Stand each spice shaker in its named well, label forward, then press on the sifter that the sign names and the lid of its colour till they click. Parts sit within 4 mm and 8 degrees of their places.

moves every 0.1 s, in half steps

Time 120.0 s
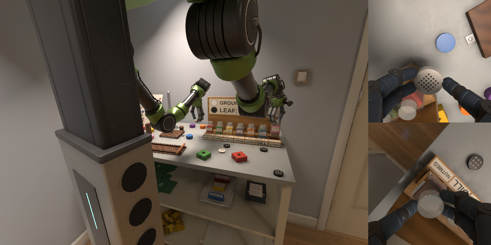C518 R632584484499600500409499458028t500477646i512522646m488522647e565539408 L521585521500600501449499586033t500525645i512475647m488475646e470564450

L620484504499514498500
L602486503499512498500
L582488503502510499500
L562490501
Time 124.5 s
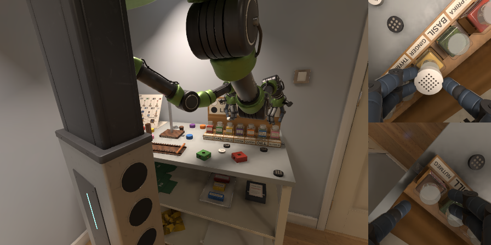C518 R631585484500600501409500458051t500465646i512533647m488534647e564540407 L571583511500600499472501596033t500526645i512476647m488475646e500540453

R497512499
R497512497
R497510497
hold
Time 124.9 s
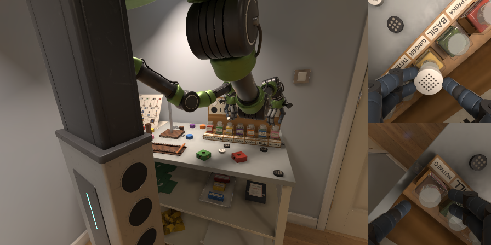C518 R631587484500600501409500458051t500465646i512533647m488534647e564541407 L571582511500600499472501596033t500526645i512476647m488475646e500540453

hold
hold
hold
L496512500
L496524500
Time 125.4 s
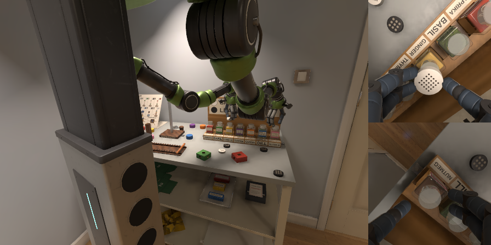C518 R631587484500600501409500458051t500465646i512533647m488534647e564541407 L571583511500600499472501596033t500526645i512476647m488475646e500540453

L496532500
L497528499
L497524499
L497522499
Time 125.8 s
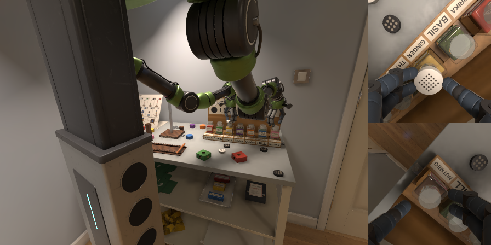C518 R631587484500600501409500458051t500465646i512533647m488534647e564541407 L570588511500600499472501596033t500526645i512476647m488475646e500541453

L497516499
hold
hold
hold
L497500499499500498500t500498499i500503499m500502499
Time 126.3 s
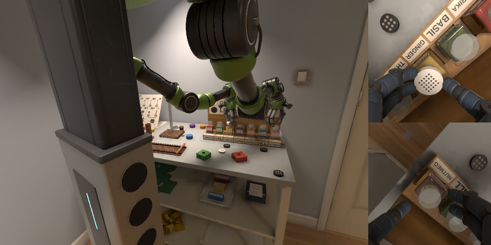C518 R631587484500600501409500458051t500465646i512533647m488534647e564541407 L570590511500600499472501596033t500526645i512476647m488475646e500541453

L497502499t500499500i500500501m500501500
Lt500501500i500498500m500498500
L497498499t500503500i500497500m500497500
L497482497t500504500i500496499m500496500
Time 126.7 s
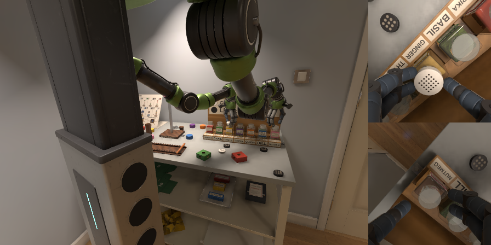C518 R631587484500600501409500458051t500465646i512533647m488534647e564541407 L570590511500600498472502596036t500527645i512474647m488474646e499541453

L499466492t500505500i500495500m500495500
L507466466502500499500
L514480443504500498500i500497500
L512500444
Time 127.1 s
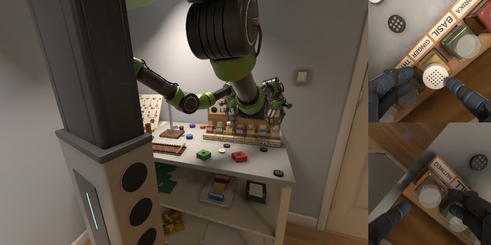C518 R631587484500600501409500458051t500465646i512533647m488534647e564541407 L572586507501600499472501596045t500532645i512470647m488469646e500542451

L507512466
L501526488
R498498501 L499536498
L497544499
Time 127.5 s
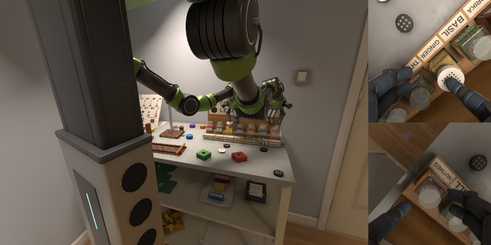C518 R631587484500600501409500458051t500465646i512533647m488534647e564541407 L573588503501600501472499596045t500531644i512469646m488469646e500543448

L497554497t500502501
L497552497t500503502
L496548495t500504503
L496530495t500505504
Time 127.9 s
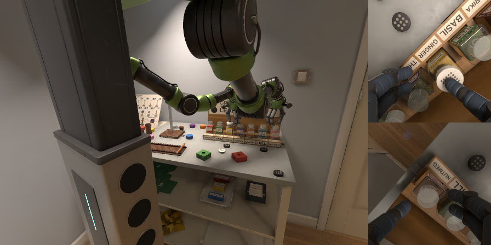C518 R631586484500600501409501458051t500465646i512533647m488534647e564540407 L573589504501600504471496596044t500530643i512469646m488469646e500543448

L496510495
L497492497t500506505
L493482503
L485482531t500505503
